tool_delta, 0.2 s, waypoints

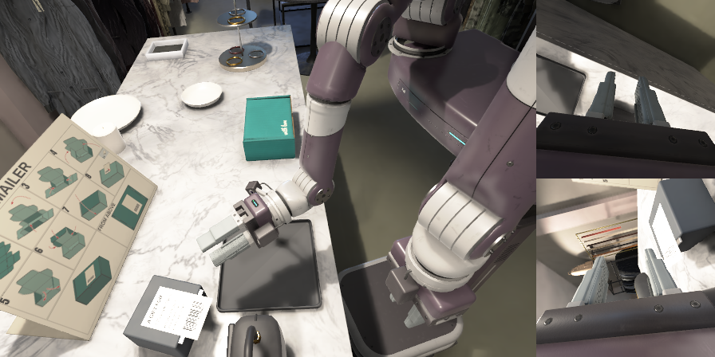R -143 490 294, -85 17 -49, 16 99 7, 50. L 167 481 180, 0 100 1, 28 0 -96, 29. Base. Camera 663, -6 73 69, 100 8 0

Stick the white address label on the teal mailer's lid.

R492498500503497497500 L500500500 B500500500
